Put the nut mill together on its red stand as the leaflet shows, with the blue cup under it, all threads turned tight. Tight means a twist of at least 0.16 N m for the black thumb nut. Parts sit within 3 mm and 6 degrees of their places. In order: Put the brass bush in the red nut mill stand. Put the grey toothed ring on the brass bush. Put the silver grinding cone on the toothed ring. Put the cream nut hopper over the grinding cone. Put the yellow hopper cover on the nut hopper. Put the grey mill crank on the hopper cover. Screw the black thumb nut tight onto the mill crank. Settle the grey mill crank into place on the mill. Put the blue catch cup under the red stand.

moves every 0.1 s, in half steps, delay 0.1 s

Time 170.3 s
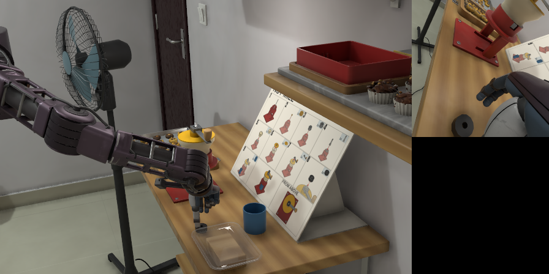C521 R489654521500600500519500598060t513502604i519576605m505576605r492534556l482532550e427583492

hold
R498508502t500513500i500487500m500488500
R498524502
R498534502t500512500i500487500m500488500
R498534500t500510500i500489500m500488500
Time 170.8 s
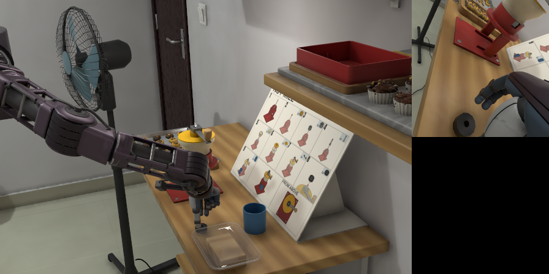C521 R490657521500600500519500598039t513513604i519564605m505565605r492534556l482532550e428586495

R498522500t500509500i500496500m500495500
R496510501t500503500i500496500m500495500
Rt500499500i500499500m500499500
Rt501509497i500493498m500494498r500500499l500501499
Rt502521493i499489497m499490496r500500497l501500498
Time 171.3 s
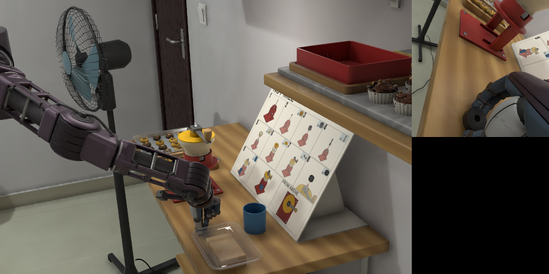C521 R489661521500600500519500598026t512519605i520558605m505557605r492534556l482532550e429588496

Rt503528490i498486496m499487495
R498490502l501500498
R498476502t502519495i499488497m500491497r500500498l501500498
R498456511500498500500t501518495r500500498
R498436527500494500500t501517495i499489497m500492497r500500498l500500498
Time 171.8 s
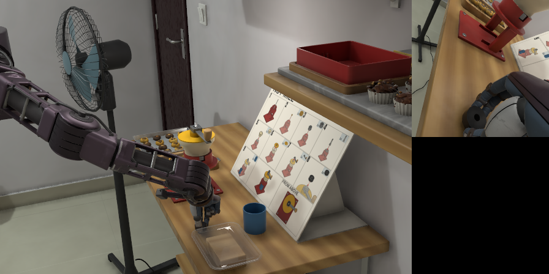C521 R490658522500600500519500598021t513522604i520556605m505555605r492534552l483533547e428586494

R497416544500488500500t501515496i498491498m500494498r500500498l500500498
R495402554500486500500t501513496i498493498m500495498r500500498e505450487
R497394560500486500500t500512497i499493498m500496499r500500498l500500498
R497390560500484500500t500511497r500501498l500501498
R497392560500484500500t501513497i499492498m500495498
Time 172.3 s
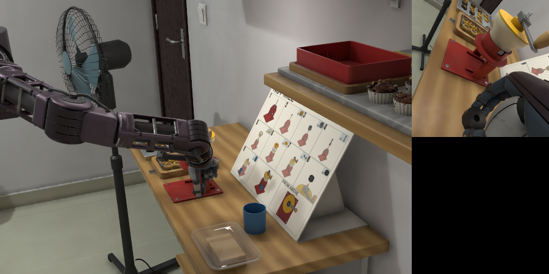C521 R489635534500600500508500600022t513521604i520556605m505555605r492533549l482533544e429574491

R497392562500484500500t501515496m500494497
R495394562500484500500t501516496i499491498r500501499l500501499
R495400560500486502500m500494498e522462526
R496422556500488502500i499490497e523468530
R496452548500488500500r499501499l500501500e520474526
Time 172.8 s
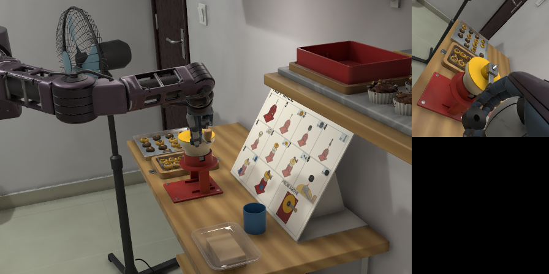C521 R489609549500600500495500600022t513521604i520556605m505555605r492535548l482534543e434565497

R496476556502484500500e521480532
R496488577502480500500t501515496i499492498
R496492595500476500500t501514496
R496498597500476500500m500495498
R496500587500478500500
